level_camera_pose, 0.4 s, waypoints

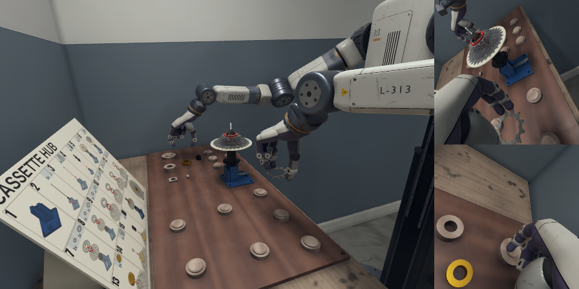R -153 307 869, 0 100 0, -100 0 3, 40, tips 15 9 121, 15 85 123, 6 44 73, -10 40 65, -21 39 58. L 135 245 485, -2 100 3, 47 4 -88, 47, tips 14 -14 124, 23 -75 125, 6 -77 125, -10 -41 62, -21 -40 56. Base. Camera 1210, -2 34 94, 100 5 0
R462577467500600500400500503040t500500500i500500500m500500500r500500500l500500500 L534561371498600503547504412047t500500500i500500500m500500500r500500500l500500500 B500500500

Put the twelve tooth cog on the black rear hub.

R462577467500600500400500503043t497497500i500502498m500500502r500500502l500500502 L519541400497600503548504412033t500496500i500501500m500502500
